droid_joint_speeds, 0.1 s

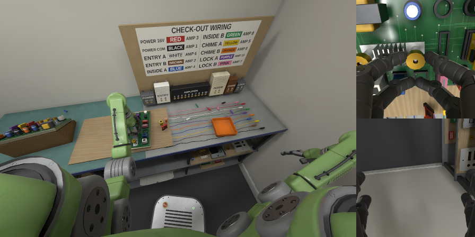R joints 56 -15 87 44 66 -155 -1, 319 -542 126, 0 0 -100, 98 20 0, 126, tips 18 -74 147, 18 74 147, -18 74 147, -18 -74 147. L joints 17 -6 60 64 78 -162 -114, 491 305 77, 2 -8 -100, 99 15 0, 20, tips 20 18 147, 18 -19 147, -18 -7 143, -18 7 143. Torso joints 734. Base. Camera 108 7 714, 62 5 -79, 9 -100 0

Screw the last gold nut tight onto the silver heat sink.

[0.00, -0.01, 0.01, 0.00, 0.00, 0.00, 0.00, 0.00, 0.000, 0.000, 0.000, 0.000, 0.000, 0.000, 0.000, 0.000, 0.000, 0.000, 0.000, 0.000, 0.00, 0.00, 0.00, 0.00, 0.00, 0.00, 0.00, 0.82, 0.000, 0.011, 0.003, 0.000, -0.028, 0.004, 0.000, 0.000, 0.000, 0.000, 0.000, 0.000, 0.000, 0.000, 0.000, 0.00]
